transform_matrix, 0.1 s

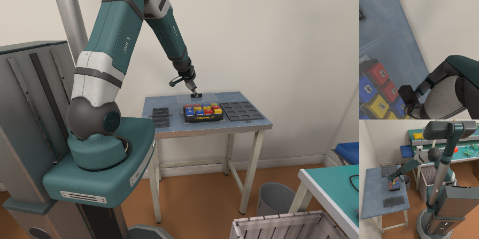R 241 573 130, 44 11 -89, -26 97 0, 2, tips 16 34 124, 17 58 126, 7 45 63. Base. Camera 331 -336 497, -17 85 -49, 98 18 -3
matrix: -0.859 -0.258 0.442 0.241 -0.231 0.966 0.114 0.573 -0.456 -0.004 -0.890 0.130; gripper: 0.002; thumb: 0.016 0.034 0.124; index: 0.017 0.058 0.126; middle: 0.007 0.045 0.063
base: 0.000 0.000 0.000

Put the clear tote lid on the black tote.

matrix: -0.858 -0.258 0.443 0.240 -0.231 0.966 0.115 0.573 -0.458 -0.004 -0.889 0.130; gripper: 0.000; thumb: 0.017 0.044 0.121; index: 0.018 0.047 0.123; middle: 0.007 0.045 0.064
base: 0.029 0.000 0.000
